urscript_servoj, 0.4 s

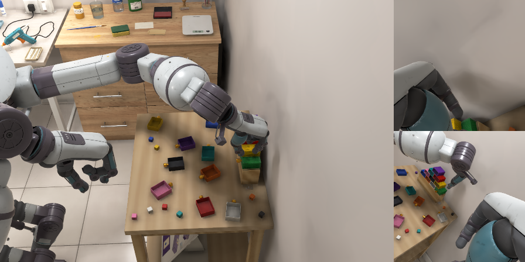R joints 152 72 -62 117 106 -97 28, 544 -315 1208, 0 0 -100, 91 42 0, 11, tips 21 35 153, 23 80 154, 9 54 92. L joints 135 12 -78 73 53 -96 62, 930 -52 1005, 1 15 -99, -98 -17 -4, 11, tips 21 -36 153, 23 -80 155, 9 -54 93. Torso joints 239. Base. Camera 744 -831 1834, 3 72 -69, 100 -5 -1
servoj([2.6600, 1.2580, -1.0792, 2.0477, 1.8526, -1.6933, 0.4811]) # right
rq_move(231) # right
set_thumb([0.021, 0.035, 0.153]) # right
set_index([0.023, 0.080, 0.154]) # right
set_middle([0.009, 0.054, 0.092]) # right
servoj([2.3587, 0.2101, -1.3693, 1.2778, 0.9253, -1.6806, 1.0845]) # left
rq_move(232) # left
set_thumb([0.021, -0.036, 0.153]) # left
set_index([0.023, -0.080, 0.155]) # left
set_middle([0.009, -0.054, 0.093]) # left
set_torso([0.239])
set_base([0.000, 0.000, 0.0000])

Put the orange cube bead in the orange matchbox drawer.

servoj([2.6633, 1.2561, -1.0772, 2.0454, 1.8543, -1.6957, 0.4821]) # right
rq_move(230) # right
set_thumb([0.022, 0.035, 0.153]) # right
servoj([2.2696, 0.0651, -1.4103, 1.0764, 0.8536, -1.8326, 1.6022]) # left
rq_move(231) # left
set_thumb([0.022, -0.036, 0.153]) # left
set_torso([0.238])
set_base([0.000, 0.000, 0.0002])
